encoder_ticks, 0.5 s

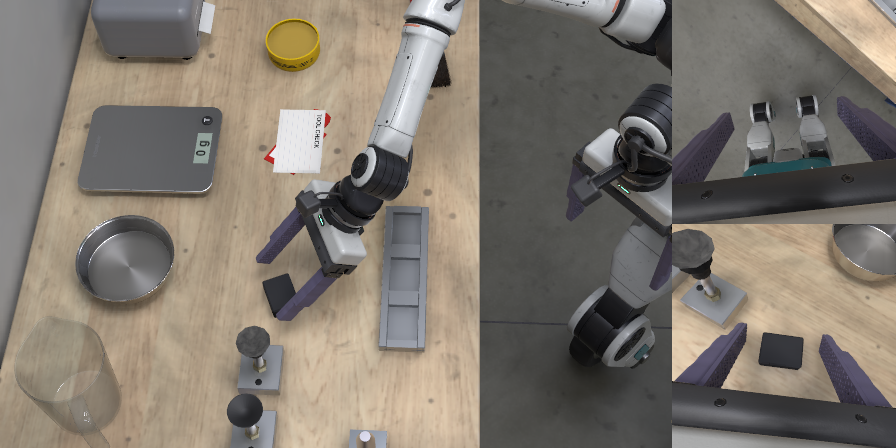R joints -57 143 35 85 -102 43 -104, 676 -377 48, 60 -24 -77, -37 -93 0, 90. L joints 123 5 -85 81 122 -102 81, 371 -36 234, 0 0 -100, 0 -100 0, 128. Torso joints 323. Camera 1046 305 1439, -31 -43 -85, -75 66 -6
1403,3669,2445,3011,892,2541,861,90,3453,2106,1082,2969,3440,887,2968,128,323

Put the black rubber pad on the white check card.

1376,3675,2430,3018,849,2516,913,90,3453,2106,1082,2969,3440,887,2968,128,323
